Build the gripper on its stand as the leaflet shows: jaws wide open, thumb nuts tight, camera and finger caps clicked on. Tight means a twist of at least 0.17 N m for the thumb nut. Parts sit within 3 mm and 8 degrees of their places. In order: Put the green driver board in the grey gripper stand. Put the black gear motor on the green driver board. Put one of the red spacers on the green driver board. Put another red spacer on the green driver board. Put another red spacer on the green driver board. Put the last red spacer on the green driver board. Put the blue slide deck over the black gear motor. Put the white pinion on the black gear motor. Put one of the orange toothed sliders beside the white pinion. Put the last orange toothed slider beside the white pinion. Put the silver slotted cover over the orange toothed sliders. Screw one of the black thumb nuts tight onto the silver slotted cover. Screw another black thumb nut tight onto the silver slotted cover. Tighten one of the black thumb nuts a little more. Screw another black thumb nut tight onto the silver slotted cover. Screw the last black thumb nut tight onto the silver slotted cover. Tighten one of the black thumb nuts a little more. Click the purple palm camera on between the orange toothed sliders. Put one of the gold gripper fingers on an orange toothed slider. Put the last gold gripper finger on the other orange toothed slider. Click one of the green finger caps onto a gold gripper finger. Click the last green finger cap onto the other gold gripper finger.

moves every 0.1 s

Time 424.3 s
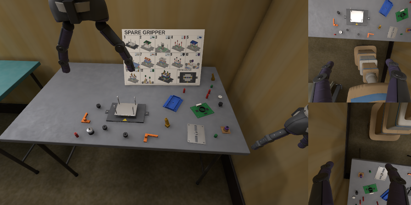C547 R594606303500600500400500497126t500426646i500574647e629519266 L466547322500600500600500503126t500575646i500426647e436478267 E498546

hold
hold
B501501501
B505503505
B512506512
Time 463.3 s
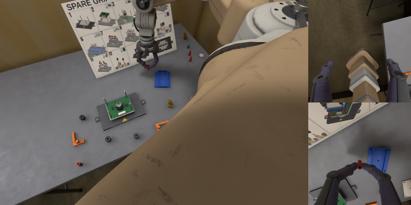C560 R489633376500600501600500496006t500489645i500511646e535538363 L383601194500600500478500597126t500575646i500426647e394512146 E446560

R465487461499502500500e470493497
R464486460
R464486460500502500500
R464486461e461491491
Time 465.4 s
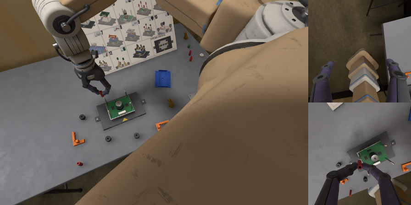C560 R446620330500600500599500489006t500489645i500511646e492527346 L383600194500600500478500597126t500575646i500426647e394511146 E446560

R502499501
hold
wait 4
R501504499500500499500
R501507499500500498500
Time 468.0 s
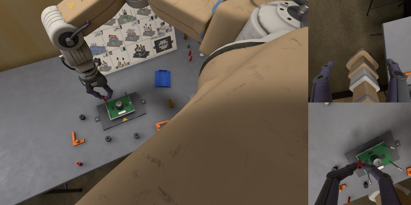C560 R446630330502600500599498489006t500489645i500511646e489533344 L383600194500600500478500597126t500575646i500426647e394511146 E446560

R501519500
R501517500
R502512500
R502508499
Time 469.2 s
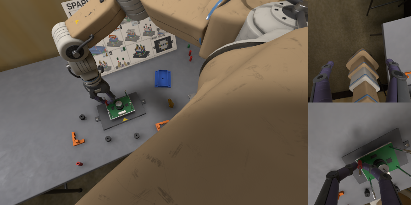C560 R446639330502600500599498489009t500488646i500513646e488539343 L383600194500600500478500597126t500575646i500426647e394511146 E446560

Rt500496500i500503500
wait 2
Rt500499500i500501500
Rt500499500i500501500
Rt500499500i500501500
Ri500501500
Rt500499500
hold
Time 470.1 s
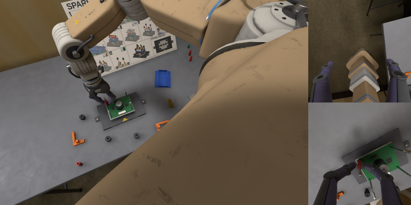C560 R446639330502600500599498489017t500483646i500517646e488539343 L383600194500600500478500597126t500575646i500426647e394511146 E446560

R502496500 L503499502t500495500i500506500
R502485500 L508503510500501500500t500488500i500512500
R502471500 L514508521500502500500t500488500i500511500e489501522
R506459502 L519513531500503500500t500490500i500511500
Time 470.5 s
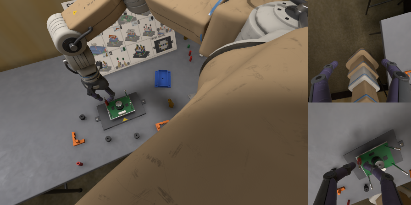C560 R446631330501600500599499489018t500482646i500517646e489536344 L387604200500600500479500598108t500562646i500438647e392512150 E446560

R513455505 L523517537500503500500t500493500i500511500
R528463512 L526518540501503500500t500495500i500511500e485511546
R542472518 L527519543501504500500t500495500i500511500
R549479521499500500500 L527519542501504500500t500494500i500511500
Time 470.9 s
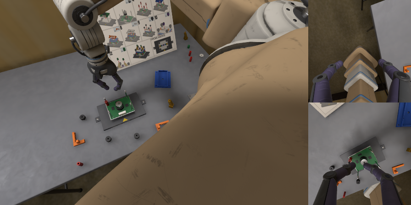C560 R458618336501600500599499489018t500482646i500517646e501526352 L397612217500600499485501599087t500555646i500451647e386515170 E446560

R550480522 L526519542501504501500t500493500i500511500
R550480522e549481516 L526518541501503501500t500492500i500511500
R549480521e549479511 L526518541501503500500t500492500i500512500
R549480521e550487508 L525519541501504500500t500492500i500512500
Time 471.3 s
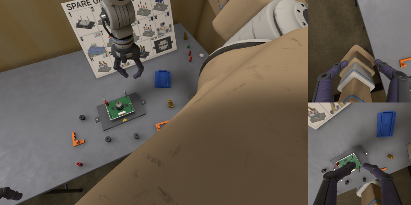C560 R478610345500600500599500489018t500482646i500517646e522519359 L407620234500600499489501599063t500545646i500465647e386520192 E446560

R549480521500500499500e553494506 L525519541501504500500t500492500i500512500
R547481520 L526519542501504500500t500491500i500513500
R542482517e545497499 L526519542501503500500t500488500i500506500
R533486512e533496497 L525519540501503500500t500488500i500505500
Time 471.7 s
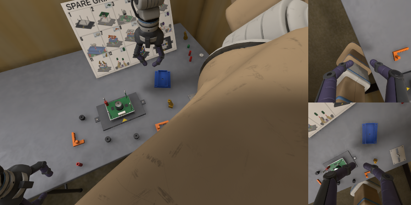C561 R495602353499600500599501489018t500482646i500517646e544517360 L417629252500600499494501600039t500532647i500477647e392528212 E446560

R522490508e520497497 L524519539501504500500t500487500
R512495503500500499500 L522518536501504501500t500496499i500508498
L519517532502503501500t500489496i500520493
L513516521t500497500i500499500
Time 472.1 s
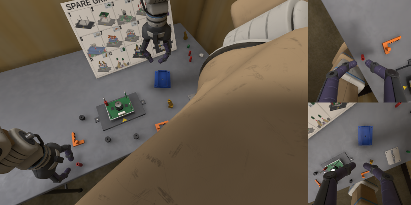C561 R500601354500600500599500489018t500482646i500517646e550517359 L426637266500600499499501600014t500520644i500490644e403535227 E446560

L507514511501501500500
L502508503i500490503
R500498499
hold
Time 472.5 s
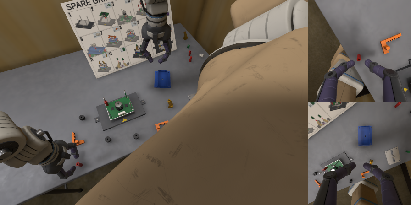C561 R500601354500600500599500489018t500482646i500517646e550517359 L427640268500600500500500600024t500521646i500480646e406539230 E446560

hold
L500499499
hold
R500498498
R499498497
hold
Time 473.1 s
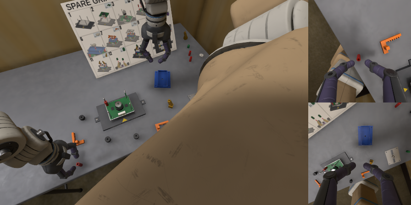C561 R499601354500600500599500489018t500482646i500517646e550517359 L427640268500600500500500600025t500521646i500480646e406539230 E446560

hold
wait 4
L500505497
L500511497
L501514497
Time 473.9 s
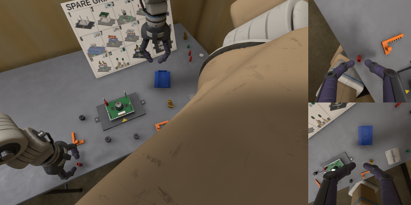C561 R499601354500600500599500489018t500482646i500517646e549516359 L427643268500600500500500600025t500521646i500480646e406540230 E446560

L501513498
L501510498
L500506498
L500502499
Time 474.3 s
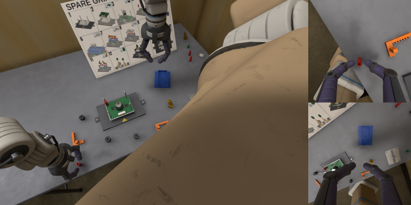C561 R499601354500600500599500489018t500482646i500517646e550516359 L427647268500600500500500600025t500521646i500480646e407544230 E446560

hold
hold
Lt500494500i500505500
hold
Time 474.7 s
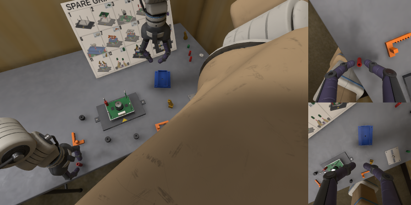C561 R499601354500600500599500489018t500482646i500517646e550516359 L427648268500600500500500600019t500518646i500482647e407544230 E446560

Lt500494500i500505500
Lt500494500i500505500
Lt500494500i500505500
Lt500494500i500505500
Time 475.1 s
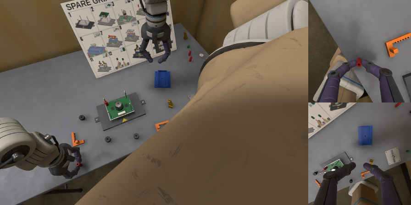C561 R499601354500600500599500489018t500482646i500517646e550516359 L427648268500600500500500600010t500512647i500486647e407544230 E446560

Lt500495498i500508497
Lt500491495i500516493
Lt500487492i500522488
Li500520490
